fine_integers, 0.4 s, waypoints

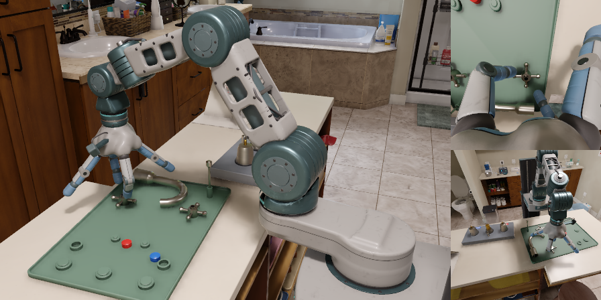R 635 -91 58, 0 0 -100, 74 -67 0, 56, tips 0 -38 157, 124 0 138, 0 37 157, -124 0 138. Base. Camera 83 696 589, 31 -85 -43, -94 -34 -1
63539,-9133,5780,-28671,-12756,31,5572,0,-3771,15726,12398,0,13818,0,3702,15724,-12366,0,13849,0,0,0

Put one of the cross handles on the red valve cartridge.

63609,-9247,4977,-28702,-12683,11,3975,0,-3121,15676,12378,0,13863,0,2952,15674,-12420,0,13846,6,1,-1
